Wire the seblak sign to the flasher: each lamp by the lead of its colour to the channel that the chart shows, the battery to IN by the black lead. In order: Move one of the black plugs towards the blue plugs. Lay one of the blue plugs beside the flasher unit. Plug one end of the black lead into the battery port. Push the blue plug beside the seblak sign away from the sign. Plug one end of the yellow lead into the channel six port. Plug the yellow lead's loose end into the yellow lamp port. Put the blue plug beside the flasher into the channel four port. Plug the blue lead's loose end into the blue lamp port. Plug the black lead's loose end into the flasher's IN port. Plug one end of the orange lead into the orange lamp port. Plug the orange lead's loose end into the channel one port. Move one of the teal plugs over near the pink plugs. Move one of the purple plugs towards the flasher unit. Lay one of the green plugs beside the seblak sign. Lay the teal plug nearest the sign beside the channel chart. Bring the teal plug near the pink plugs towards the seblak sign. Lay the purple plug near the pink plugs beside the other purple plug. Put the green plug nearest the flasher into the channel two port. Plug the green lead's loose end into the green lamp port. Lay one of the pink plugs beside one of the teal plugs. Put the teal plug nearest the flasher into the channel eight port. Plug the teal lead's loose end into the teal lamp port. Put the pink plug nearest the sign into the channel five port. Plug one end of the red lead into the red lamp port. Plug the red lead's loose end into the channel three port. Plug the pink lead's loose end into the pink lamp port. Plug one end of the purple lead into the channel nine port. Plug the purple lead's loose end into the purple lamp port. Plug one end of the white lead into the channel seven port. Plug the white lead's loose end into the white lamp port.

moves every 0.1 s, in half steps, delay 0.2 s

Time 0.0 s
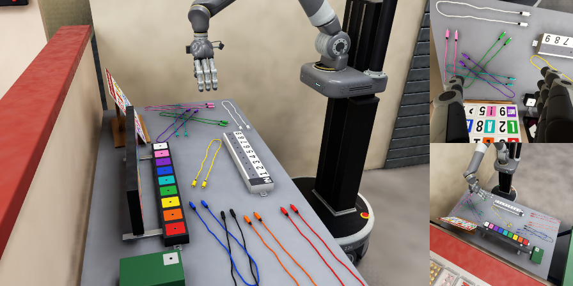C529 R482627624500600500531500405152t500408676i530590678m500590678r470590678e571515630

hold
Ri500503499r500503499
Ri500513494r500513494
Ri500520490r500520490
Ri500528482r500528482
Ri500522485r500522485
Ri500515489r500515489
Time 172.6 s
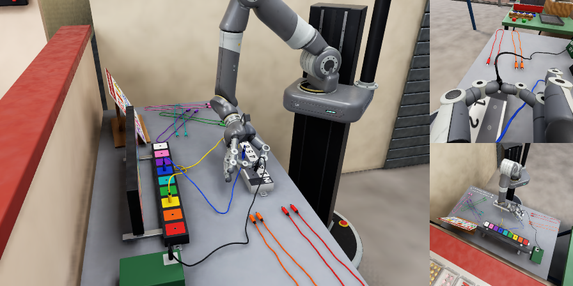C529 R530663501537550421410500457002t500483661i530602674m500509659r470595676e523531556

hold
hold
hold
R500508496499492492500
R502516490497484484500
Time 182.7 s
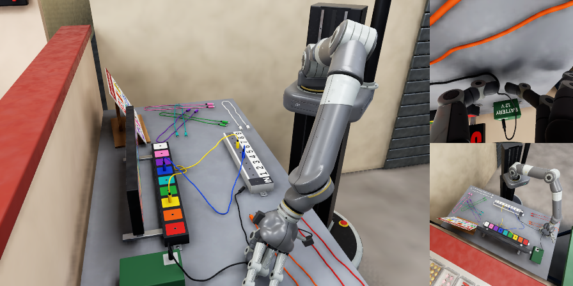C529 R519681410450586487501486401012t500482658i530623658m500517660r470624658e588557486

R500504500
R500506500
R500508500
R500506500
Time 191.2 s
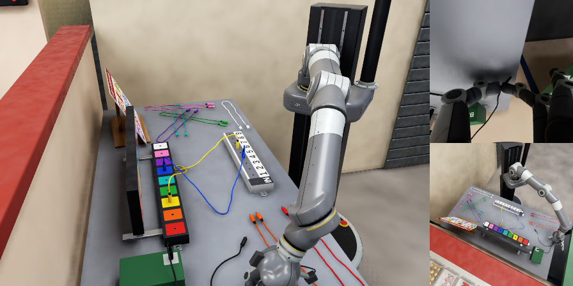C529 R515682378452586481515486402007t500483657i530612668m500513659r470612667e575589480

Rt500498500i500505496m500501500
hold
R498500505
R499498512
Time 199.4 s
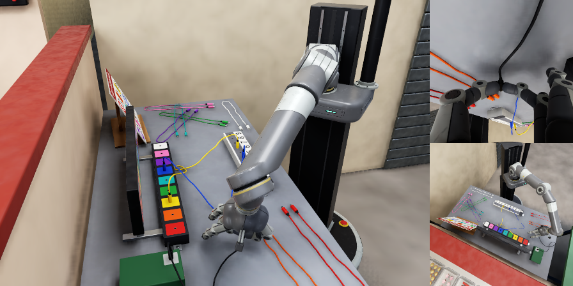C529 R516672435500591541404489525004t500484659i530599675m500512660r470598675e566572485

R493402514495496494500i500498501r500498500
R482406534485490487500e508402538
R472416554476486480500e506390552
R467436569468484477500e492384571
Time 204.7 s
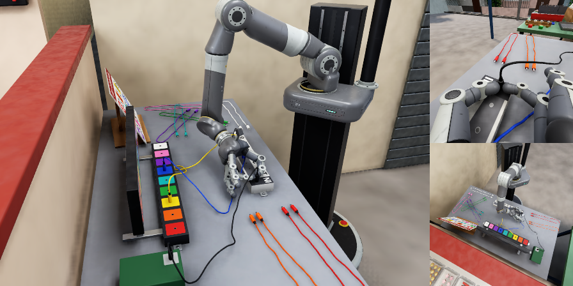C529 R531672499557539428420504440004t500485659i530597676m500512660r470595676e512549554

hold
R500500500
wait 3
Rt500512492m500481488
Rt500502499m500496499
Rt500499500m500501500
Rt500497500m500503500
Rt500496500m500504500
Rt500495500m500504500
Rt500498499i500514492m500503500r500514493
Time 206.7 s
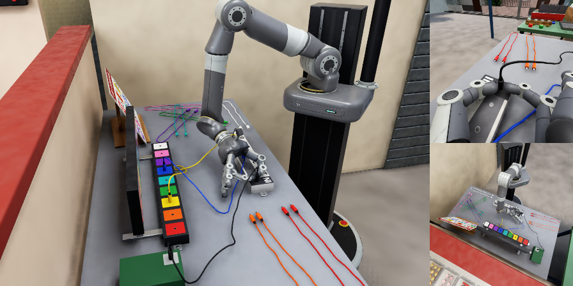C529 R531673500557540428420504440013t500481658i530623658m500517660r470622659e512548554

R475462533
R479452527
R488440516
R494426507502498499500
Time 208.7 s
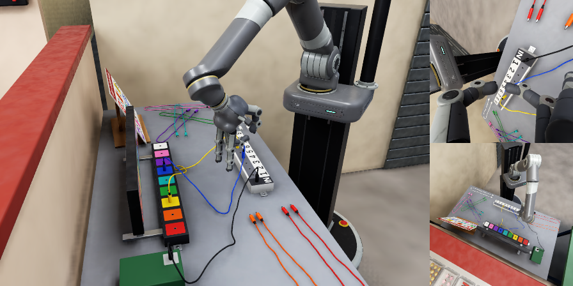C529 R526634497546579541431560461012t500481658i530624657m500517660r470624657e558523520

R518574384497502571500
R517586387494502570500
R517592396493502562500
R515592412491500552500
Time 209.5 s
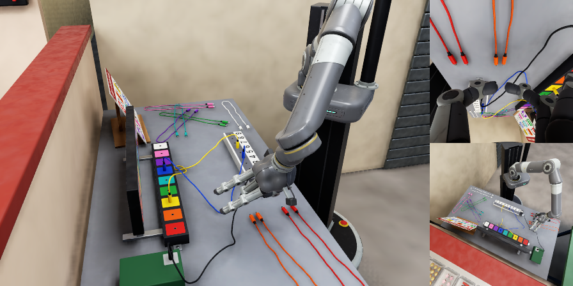C529 R530664456472588539407486465012t500481658i530624657m500517660r470624657e589542493

hold
hold
hold
R500520500m500499500
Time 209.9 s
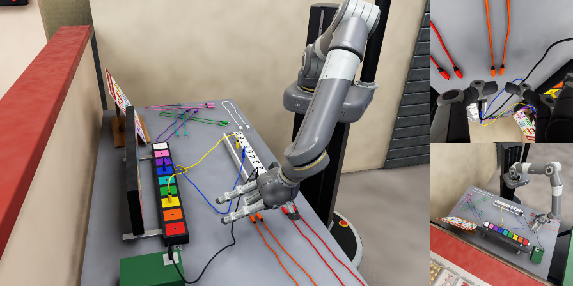C529 R530669455469587539408483465012t500481658i530624657m500517660r470624657e590544492

R500538500500502500500t500505498i500497502m500492496r500497502
R500544500t500503500i500500499m500497500r500501500
R500540500t500506497i500498502m500491495r500498502
R500532500t500501501i500503498m500501502r500502498
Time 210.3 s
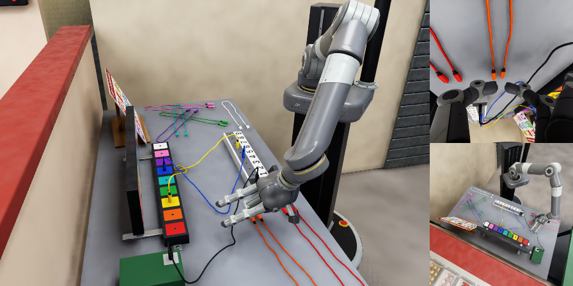C529 R530675455469587539408483465007t500482657i530623659m500513659r470623658e589548490

R500522500t500504498i500498502m500493497r500498502
R500514500t500499502i500501499m500504503r500502499
R498508501t500499501
R498504505
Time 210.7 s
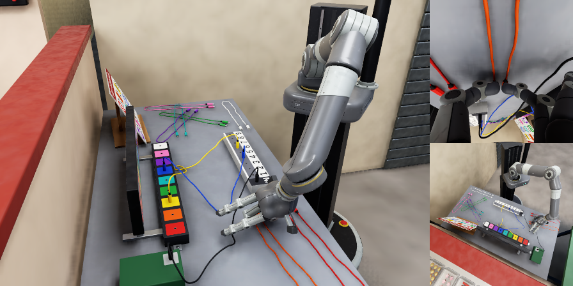C529 R530681455469587539408483465000t500486657i530623659m500509658r470623658e588552488

R498500510
R494498516
R492500521
R490502526
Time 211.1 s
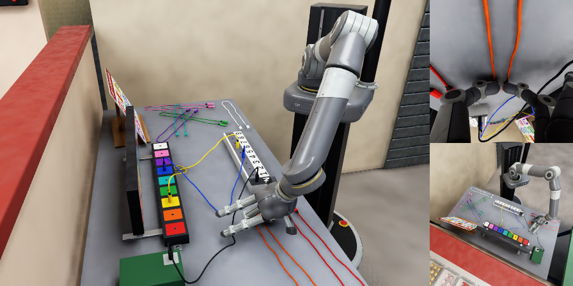C529 R529682456469587539408483465005t500485658i530624657m500513660r470624658e588551488

R488500532
R486500533
R487498530
R494492516t500499501
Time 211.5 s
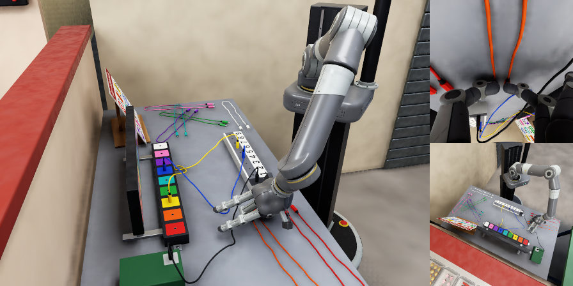C529 R527682462469587538408483465005t500485658i530624657m500513660r470624658e587548490

R500482500
R504464494t500499500
R504452494
R501466497
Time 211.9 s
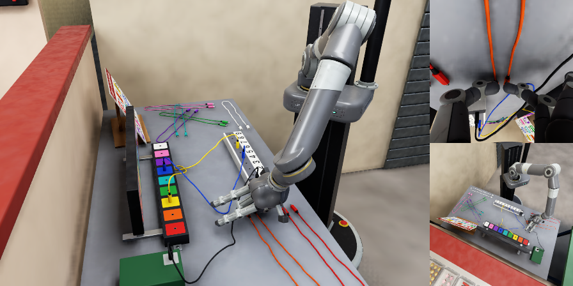C529 R526679465469587538408483465006t500484658i530624657m500513660r470624658e588545492

hold
R499500498
hold
R500498500t500496500m500504500
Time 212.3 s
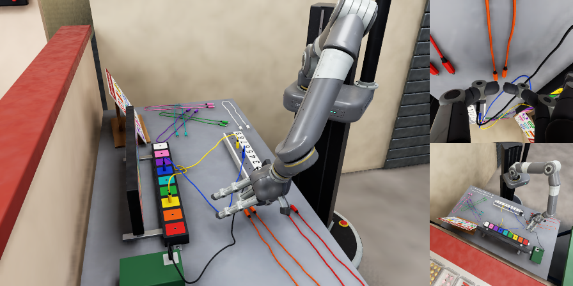C529 R526673464469587538408483465006t500484658i530624657m500513660r470624658e588542493

R500490500t500494500m500506500
R500478500t500495500
R500456500499504503500
R500438500497508503500
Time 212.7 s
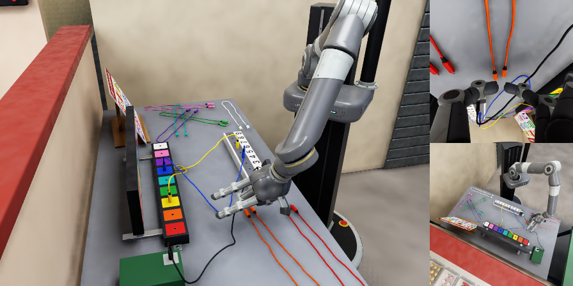C529 R526671464469587539408483465013t500480658i530624657m500517660r470624658e588541494

R499420498496520506500
R499414498496534511500
R498422495492548517500
R498438495491558519500
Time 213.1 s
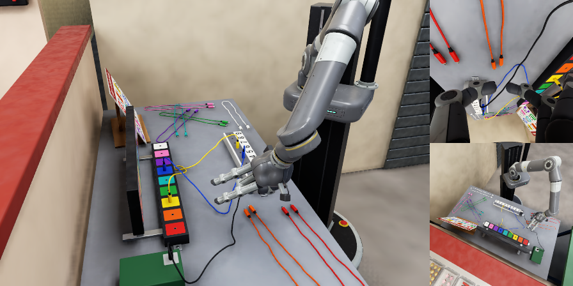C529 R526656464470587539405478477017t500479658i530624657m500519660r470624658e591533500

R496462495492562521500
R497484493493562523500
R499496492492562526500
R498498495493562527500
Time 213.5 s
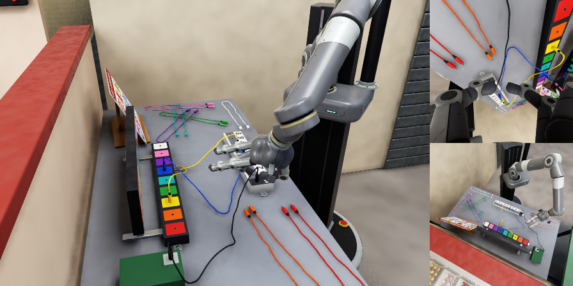C529 R526645463476586545409464521017t500479658i530624657m500519660r470624658e593534499

R496500495495562528500
R497502493495560528500
R497502493495560528500
R496500495498560529500
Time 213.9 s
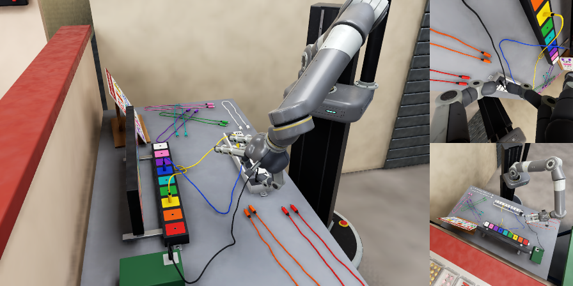C529 R525644461481584551439449561017t500479658i530624657m500519660r470624658e595542493

R496502495498558529500
R498502495499558531500
R498500495499558533500
R498500495499556533500
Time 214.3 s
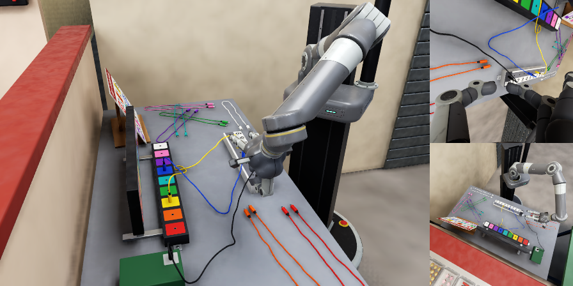C529 R525644460486581557486442580017t500479658i530624657m500519660r470624658e596551488

R498502495500556535500
R498502495502556534500
R498504495503554536500
R496508495504554538500
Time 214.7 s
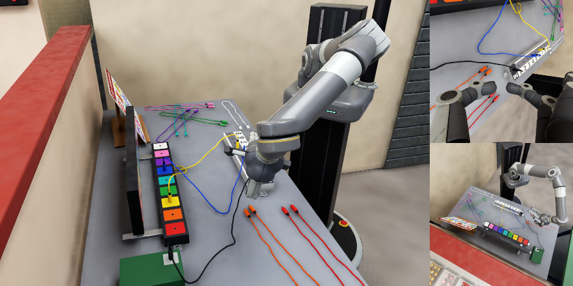C529 R525644459491578562538445575017t500479658i530624657m500519660r470624658e595561484

R498522495506554537500
R496540495506554537500
R496564495506550537500
R498578496506544532500
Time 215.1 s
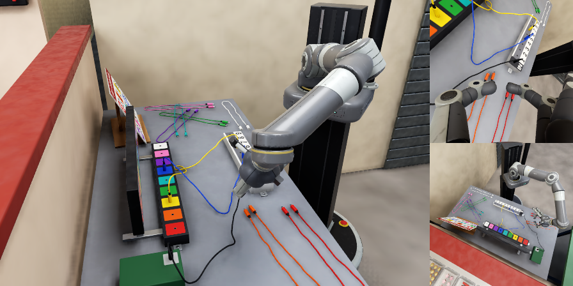C529 R524648458496574567579461547017t500479658i530625657m500519660r470624658e592574480

R499580498504532524500
R497572499503520516500
R500550500500510509500
R500530500
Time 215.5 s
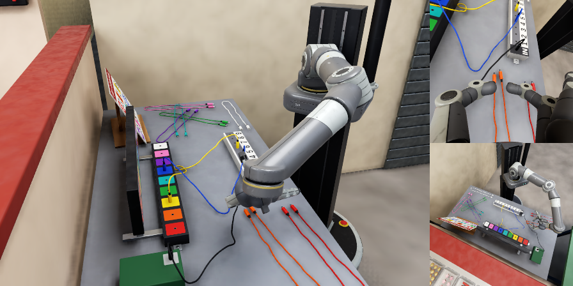C529 R524664457501571571596480519017t500479658i530625657m500519660r470624658e587591479

R500512500
hold
R500500500500500500500
hold
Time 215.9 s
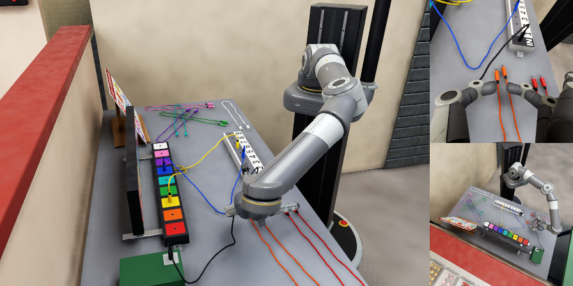C529 R524670457501571571597482516017t500479658i530625657m500519660r470624658e587593479

hold
R496518520491502500500e531504497
R494536540482504499500
R493540543483504501500
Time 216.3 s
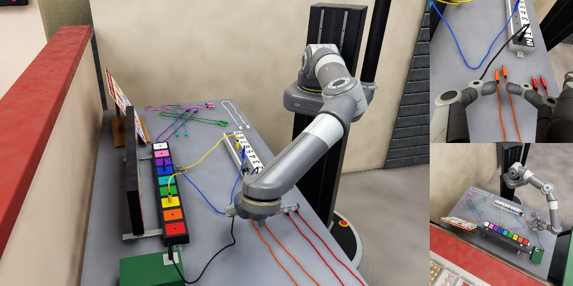C529 R523672458501573569597483516017t500479658i530625657m500519660r470624658e589594478

R493536534485502500500
R496532520491500500500
R500522504
R500514500e520570504
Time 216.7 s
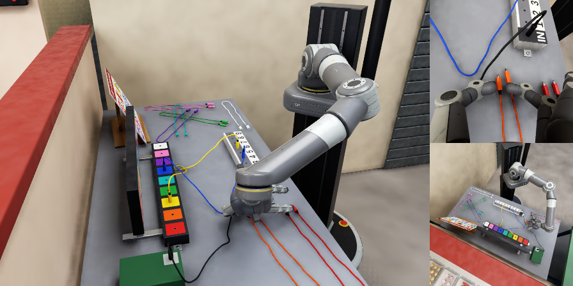C529 R522680466503580561597484516017t500479658i530625657m500519660r470624658e596595478

R500510500
hold
Rr500498501
Rr500501499
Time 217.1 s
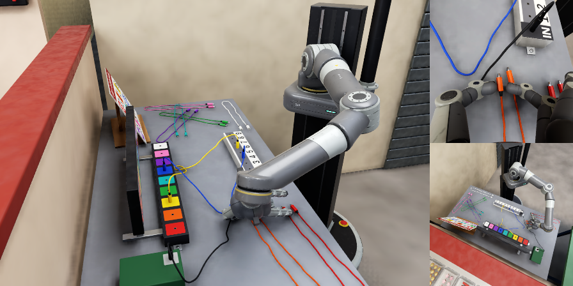C529 R522683465503580560597485516017t500479658i530625657m500519660r470624658e599604479

Rr500498501
Rr500498502
Rr500499501
hold
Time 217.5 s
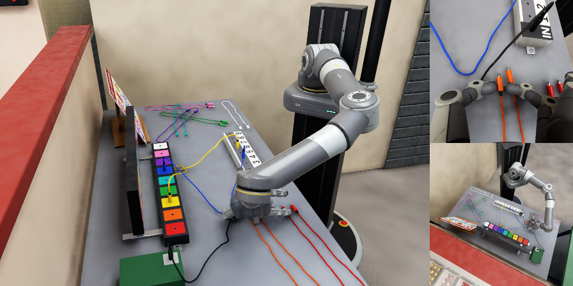C529 R522683465503580560597484516018t500478658i530625657m500519660r470621660e599603479

Rt500503500m500497500r500505495
Rt500505500m500495500r500504497
hold
Rt500504500m500495500r500502498
